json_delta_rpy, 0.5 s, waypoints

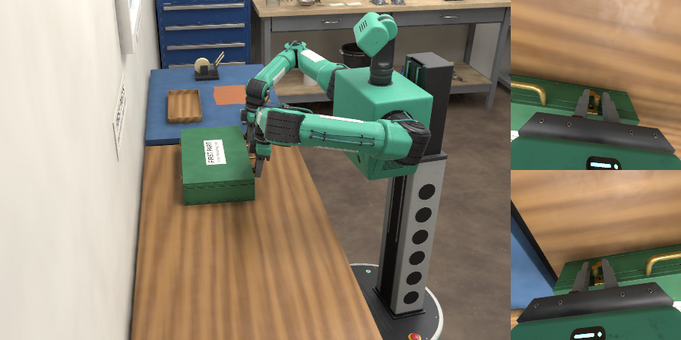R 406 -379 68, 17 -3 -99, 13 99 0, 24. L 443 -107 68, 16 -3 -99, 14 99 -1, 24. Base. Camera 912 1648 1064, -22 -85 -48, -97 26 -1

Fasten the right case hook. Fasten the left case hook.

{"right": {"position": {"x": -30.4, "y": -9.5, "z": 70.6}, "rotation": {"roll": 0.9, "pitch": 4.8, "yaw": 0.0}, "grip": 0.83}, "left": {"position": {"x": -26.4, "y": 16.4, "z": 70.6}, "rotation": {"roll": 1.0, "pitch": 5.1, "yaw": 0.5}, "grip": 0.83}, "base": {"forward": -0.1, "left": -0.1, "turn_left": 0.0}}
